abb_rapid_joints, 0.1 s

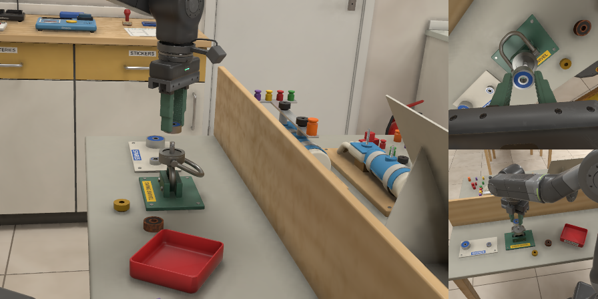R joints 14 27 81 0 72 -100, 506 -179 147, 0 1 -100, -100 7 0, 34. Torso joints 324. Camera -522 -662 493, 89 32 -33, 36 -93 7
MoveAbsJ [14.2,26.9,81.3,0.3,71.8,-100.1], vmax, fine, tool0;
g_MoveTo 33.8;
Set_torso [324.0];

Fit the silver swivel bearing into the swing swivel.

MoveAbsJ [14.7,26.8,82.2,0.1,71.1,-100.6], vmax, fine, tool0;
g_MoveTo 23.9;
